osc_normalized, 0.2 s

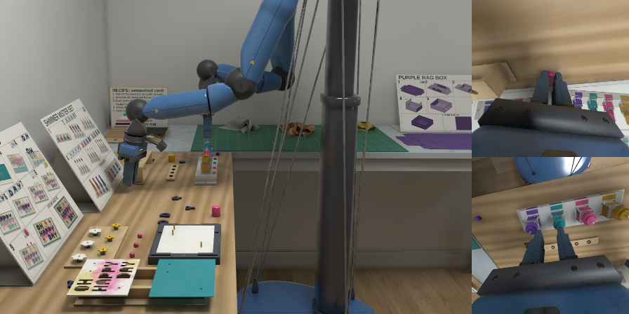R 333 -65 133, 0 0 -100, -1 100 0, 27. L 566 213 39, 16 -5 -98, 32 95 0, 13. Base. Camera 250 1958 536, -1 -97 -23, -100 1 1

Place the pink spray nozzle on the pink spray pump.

[-0.036, -0.271, -0.031, 0.000, 0.000, 0.000, 0.43, -0.179, -0.152, 0.131, 0.000, -0.001, 0.070, 0.87, 0.000, 0.000, 0.000]
